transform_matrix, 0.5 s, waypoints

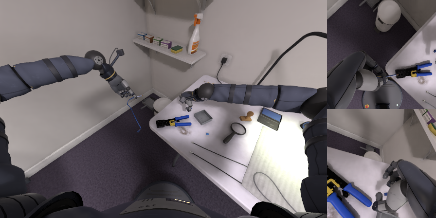R 578 -108 823, 0 0 -100, 91 42 0, 23, tips 17 21 107, 16 73 108, 6 44 74, -10 40 66, -22 39 60. L 541 171 931, -42 -69 -59, -64 -24 73, 0, tips 16 -41 124, 17 -54 126, 6 -45 62, -10 -43 56, -22 -42 51. Base. Head 2 50. Camera 127 3 1323, 65 3 -76, 4 -100 0
right matrix: -0.421 0.907 0.000 0.578 0.907 0.421 -0.004 -0.108 -0.004 -0.002 -1.000 0.823; gripper: 0.023; thumb: 0.017 0.021 0.107; index: 0.016 0.073 0.108; middle: 0.006 0.044 0.074; ring: -0.010 0.040 0.066; little: -0.022 0.039 0.060
left matrix: 0.649 -0.638 -0.415 0.541 -0.679 -0.238 -0.695 0.171 0.344 0.732 -0.588 0.931; gripper: 0.000; thumb: 0.016 -0.041 0.124; index: 0.017 -0.054 0.126; middle: 0.006 -0.045 0.062; ring: -0.010 -0.043 0.056; little: -0.022 -0.042 0.051
base: 0.000 0.000 0.000
head: 0.042 0.865

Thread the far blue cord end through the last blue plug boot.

right matrix: -0.728 0.686 0.006 0.620 0.686 0.728 -0.004 -0.150 -0.007 0.001 -1.000 0.798; gripper: 0.016; thumb: 0.017 0.024 0.106; index: 0.017 0.066 0.108; little: -0.021 0.039 0.060
left matrix: 0.649 -0.638 -0.415 0.541 -0.679 -0.238 -0.695 0.171 0.344 0.732 -0.588 0.932; thumb: 0.017 -0.050 0.121; index: 0.018 -0.043 0.122; middle: 0.006 -0.046 0.062; ring: -0.010 -0.043 0.055; little: -0.021 -0.042 0.051
